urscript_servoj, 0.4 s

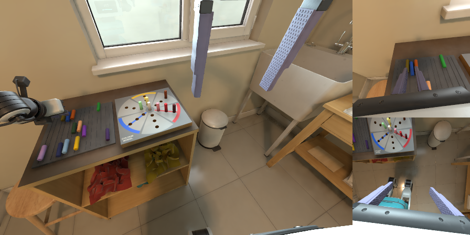R joints 148 35 -108 102 -42 98 -117, 343 -147 324, 0 0 -100, 0 -100 0, 128. L joints 92 65 -103 99 -135 56 -109, 627 423 62, 67 23 -70, 32 -95 -1, 24. Torso joints 260. Base. Camera 150 -12 452, 70 -10 -71, -15 -99 0
servoj([2.5800, 0.6119, -1.8902, 1.7842, -0.7271, 1.7118, -2.0440]) # right
rq_move(0) # right
servoj([1.6032, 1.1297, -1.8035, 1.7326, -2.3500, 0.9801, -1.9080]) # left
rq_move(206) # left
set_torso([0.260])
set_base([0.000, 0.000, 0.0000])

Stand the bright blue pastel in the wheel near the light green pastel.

servoj([1.6099, 1.1181, -1.8018, 1.7058, -2.2863, 0.9889, -1.9502]) # left
